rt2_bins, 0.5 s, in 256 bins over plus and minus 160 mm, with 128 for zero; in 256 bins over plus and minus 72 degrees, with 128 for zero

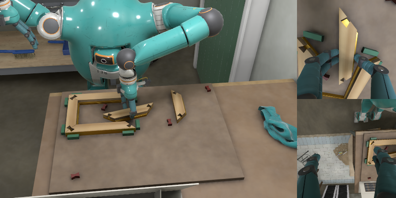R 291 -330 269, 0 0 -100, 0 100 0, 126, tips 0 -75 146, 12 74 147, -12 74 147. L 424 60 42, 0 0 -100, 97 23 0, 35, tips 0 26 146, 12 -26 147, -12 -26 147. Base. Camera 1339 38 950, -73 7 -68, 10 100 0

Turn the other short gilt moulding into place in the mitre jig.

0 128 128 128 128 128 128 0 128 128 128 128 128 128 128 128 128 128 128 142 128 128 127 222 128 118 125 128 135 126 128 136 125 128 128 128
